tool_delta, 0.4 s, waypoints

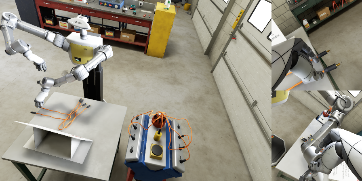R -661 856 1088, -3 100 3, 99 3 -15, 15, tips 15 29 134, 17 73 136, 7 47 80, -11 44 71. L -692 1150 962, -16 99 5, 23 -1 97, 15, tips 15 -28 134, 17 -73 135, 7 -47 80, -11 -44 72. Base. Camera 1200, 10 66 74, 99 -14 0

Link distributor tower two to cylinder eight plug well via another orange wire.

R500500500500500500499t500500500i500500500m500500500r500500500 L520505532500500501501t500500500i500500500m500500500r500500500 B500500500
